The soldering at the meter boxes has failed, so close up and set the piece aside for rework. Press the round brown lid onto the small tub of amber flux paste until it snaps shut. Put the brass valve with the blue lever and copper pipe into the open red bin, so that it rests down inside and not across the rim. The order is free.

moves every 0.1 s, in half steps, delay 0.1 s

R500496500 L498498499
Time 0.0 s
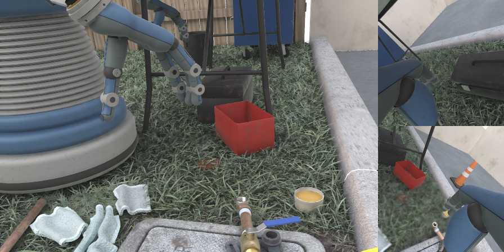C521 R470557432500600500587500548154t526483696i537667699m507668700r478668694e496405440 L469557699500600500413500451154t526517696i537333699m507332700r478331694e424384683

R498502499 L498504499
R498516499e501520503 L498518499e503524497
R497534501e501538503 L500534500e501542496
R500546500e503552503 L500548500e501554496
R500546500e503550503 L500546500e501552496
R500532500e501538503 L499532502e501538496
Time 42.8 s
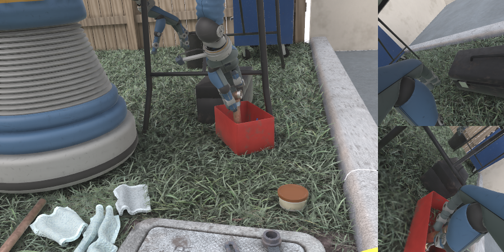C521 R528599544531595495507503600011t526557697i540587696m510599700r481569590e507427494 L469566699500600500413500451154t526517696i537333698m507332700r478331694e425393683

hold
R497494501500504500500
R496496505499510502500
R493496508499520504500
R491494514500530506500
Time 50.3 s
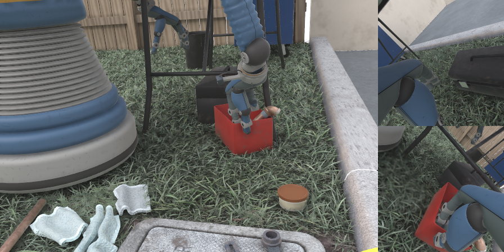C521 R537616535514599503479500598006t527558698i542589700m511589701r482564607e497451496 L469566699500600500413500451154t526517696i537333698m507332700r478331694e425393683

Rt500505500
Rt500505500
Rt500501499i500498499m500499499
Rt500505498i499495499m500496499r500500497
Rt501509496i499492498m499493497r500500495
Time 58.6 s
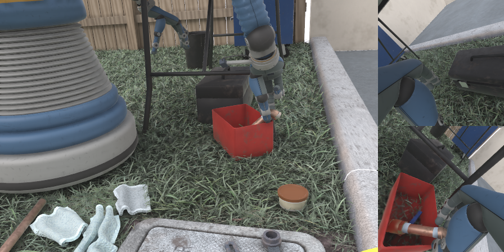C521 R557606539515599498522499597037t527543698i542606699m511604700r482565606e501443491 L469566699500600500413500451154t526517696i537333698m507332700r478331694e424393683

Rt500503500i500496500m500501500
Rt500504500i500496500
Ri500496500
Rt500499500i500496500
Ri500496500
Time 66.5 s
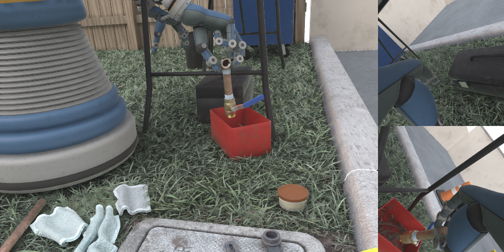C521 R522565543522592466595488530021t526553697i542595699m510604699r482569590e510418503 L469566699500600500413500451154t526517696i537333698m507332700r478331694e425393683

R494580498e479570531
R497580497e478570522
R499576497e477566517
R498572495e476564513
R498564493
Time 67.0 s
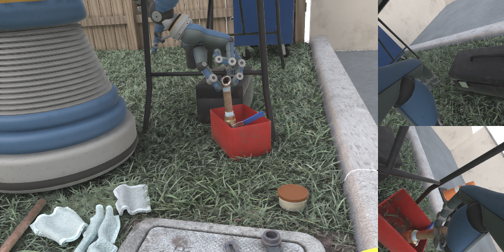C521 R521580542523590463594490532021t526553697i542595699m510604699r482569590e506429507 L469566699500600500413500451154t526517696i537333698m507332700r478331694e425393683

R499554491
R496544492
R498532493
R497524497m501483493
R498512499
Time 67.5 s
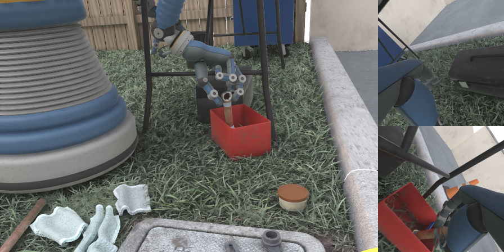C521 R521592541523590463594489532021t526553697i542595699m510604699r482569590e502438509 L469566699500600500413500451154t526517696i537333698m507332700r478331694e425393683

hold
hold
hold
R498496499
R500498500
hold
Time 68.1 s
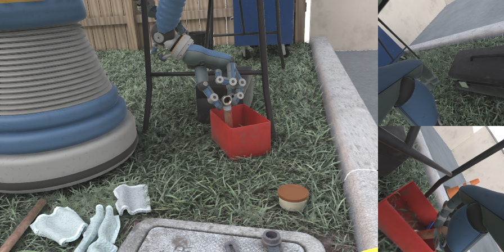C521 R521595540523590464594489532021t526552697i542595699m512604699r482569590e501441510 L469566699500600500413500451154t526517696i537333698m507332700r478331694e425393683

R499496502
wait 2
R497496501
R498498499
hold
R498498499
Rt501528490
hold
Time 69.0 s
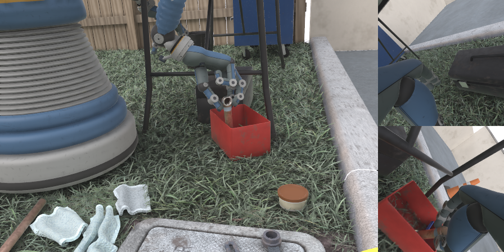C521 R521595540523590464594489532021t525553697i542595699m512604699r482569590e501441510 L469566699500600500413500451154t526517696i537333698m507332700r478331694e425393683

hold
R499496508503502503500
R498496516507506505500
R500494530512510508500
R499494540518512510500
R502494549523514512500
R502494554530516512500e504498472
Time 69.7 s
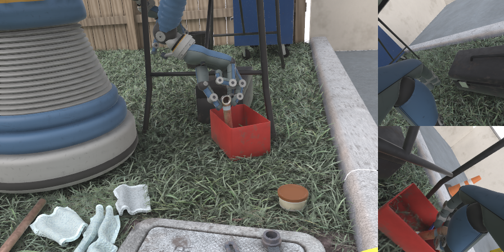C521 R521595545518593468596491527021t524552696i542595699m512604699r482569590e502440509 L469566699500600500413500451154t526517696i537333698m507332700r478331694e425393683

R504496554531516513500t504528491i497488496
R506500555534516512500
R507504553535516510500
R509508552533516509500
R509512548533516507500
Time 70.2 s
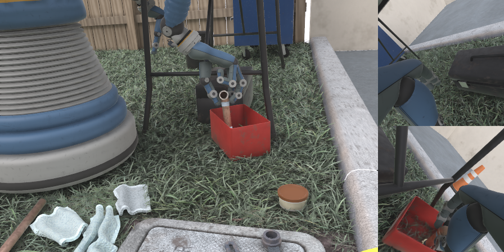C521 R521596556508598484599495516021t524552697i541595699m512604698r482569590e502439505 L469566699500600500413500451154t526517696i537333698m507332700r478331694e425393683

R509516546534514506500
R508520543535512504500
R511522540535512502500
R512524538535512502500t505528490m498484494
R511526536534510499500
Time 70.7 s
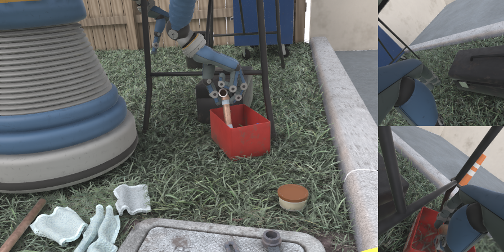C521 R523599567502600505600497505019t525553696i541595699m512602698r482569590e501443501 L469566699500600500413500451154t526517696i537333698m507332700r478331694e425393683

R508528530532510499500
R505528527529508497500
R504524518524506498500
R502518513520504498500
R498512506513504500500e481532487
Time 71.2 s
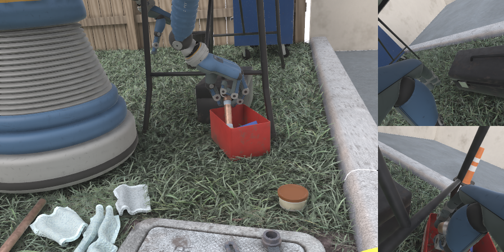C521 R525604575504597525600497499019t527554696i541595699m511601697r482569590e497451498 L469566699500600500413500451154t526517696i537333698m507332700r478331694e425393683

Re487522493
hold
Rt502523492i499488495m499485495
Rt502513496i500493498m500494499
R501500498i499492498
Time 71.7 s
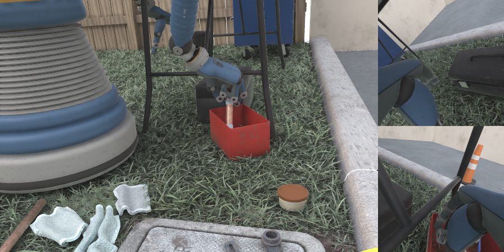C521 R525606576504595530600497497000t528571691i540588696m510588693r482569590e495454496 L469566699500600500413500451154t526517696i537333698m507332700r478331694e425393683

R501500498t502513496i499491498m500496500
Rt502514495i498488497m500494499
Rt502515494i498487496m500493498
Rt502517494i498487496m500493498
R500496500t502516494r500501498
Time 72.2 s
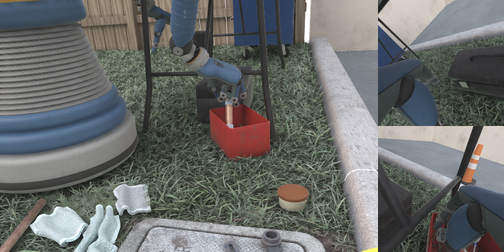C521 R525607576504595530600497497000t528572692i541587698m511585695r482569590e495454496 L469566699500600500413500451154t526517696i537333698m507332700r478331694e425393683

Rt501510496i499491497m499497499r499501496
Rt501513494i498489496m499495498
R499496496504500501500t501508497i498493497m500498499r500499501
R500494489508502501500t499494502i499503500m501506502r501498508
R500494481515502501500t498482504i501511501m501513503r501496515
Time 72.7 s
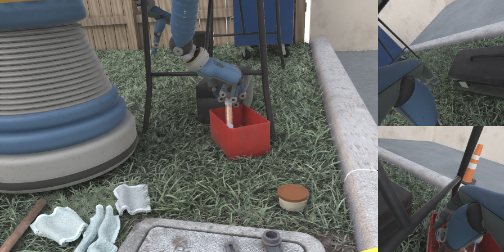C521 R526606576504595530600497497000t528571693i541587698m510585696r481569587e495454496 L469566699500600500413500451154t526517696i537333698m507332700r478331694e425393683

R502494475520504503500t498480505i501512502m500513504r500497510
R502494471524504504500i501510501m500510502r500499509
R502494469527504503500t500492501m500505501r500499507
R502494469527504503500t500497500i500501500
R502494471527504503500i499498500m500499500
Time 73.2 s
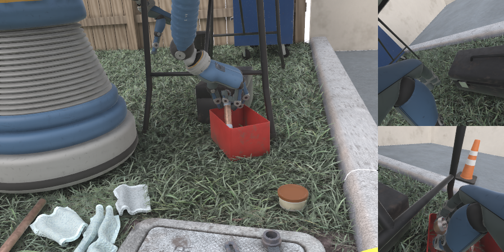C521 R526606572503590543600500494027t526548698i542602700m511602700r482565605e493456485 L469566699500600500413500451154t526517696i537333698m507332700r478331694e425393683

R500494475522504503500i499497500m500498500
R501496479518502502500t500501500i500499500
R498496487512502502500t500502500
R501496492m500499500
hold
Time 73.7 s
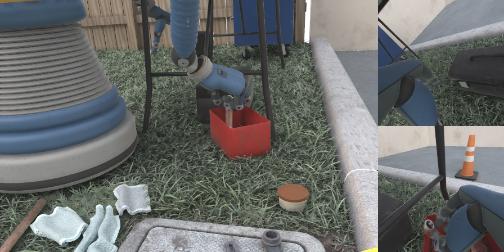C521 R526605569502584554600503493025t526549698i542599700m511600700r482565607e490458478 L469566699500600500413500451154t526517696i537333698m507332700r478331694e425393683

hold
hold
R502498501499498502500t500494500i500507500m500506500
R506502502498496506500t500489500i500512500m500511500
R510504501497494509500
R510506501496494511500m500506500
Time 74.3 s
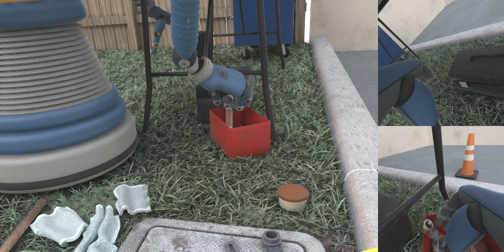C521 R526605568500584555600504493034t526545698i542605700m511605700r482565607e490458478 L469566699500600500413500451154t526517696i537333698m507332700r478331694e425393683

R506504500496496511500i500501500
R506504500t500499500
R505506504496498505500
R501512509
R497518514
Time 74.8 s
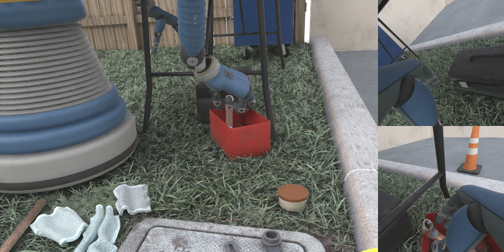C521 R528607569493584553599511496045t526539698i542610700m511610700r482565607e492456479 L469566699500600500413500451154t526517696i537333698m507332700r478331694e425393683

R495520515
R495522513
R497518516
R499514510
R499508508
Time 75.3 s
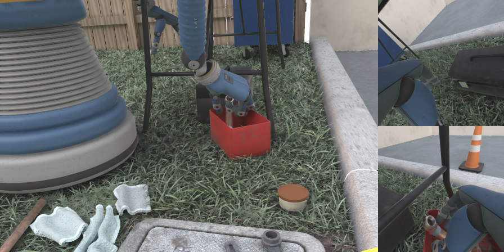C521 R527612571492585553599512497045t526539698i542610700m511610700r482565607e490459483 L469566699500600500413500451154t526517696i537333698m507332700r478331694e425393683

R499504504
hold
hold
hold
hold
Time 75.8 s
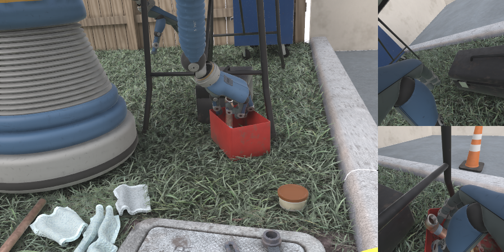C521 R527614572492585552599511496045t526539698i542610700m511610700r482565607e489461485 L469566699500600500413500451154t526517696i537333698m507332700r478331694e425393683

Rt500506500i500495500m500494500
hold
Ri500495500m500494500
Rt500505500i500495500m500494500
Rt500504500i500495500m500494500
Rt500504500i499500500m500494500
